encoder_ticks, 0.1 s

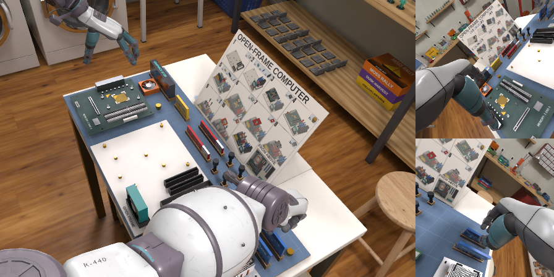R joints 120 51 -120 74 -94 32 -156, 902 -421 106, 0 0 -100, 99 11 0, 17, tips 21 39 153, 30 77 155, 6 76 155. L joints 112 67 -98 120 58 -53 46, 678 250 178, 1 0 -100, -95 31 -1, 119, tips 22 14 152, 30 -130 154, 6 -130 154. Torso joints 470. Camera 501 -738 926, 33 58 -75, 91 -41 8
3416,2623,687,2886,978,2414,271,17,21,39,153,30,77,155,6,76,155,3327,2807,936,3412,2713,1440,2571,119,22,14,152,30,-130,154,6,-130,154,470

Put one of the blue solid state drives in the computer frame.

3401,2619,691,2877,982,2403,260,17,22,39,153,30,77,155,6,76,154,3327,2806,936,3412,2713,1440,2571,119,22,14,152,30,-130,154,6,-130,154,470
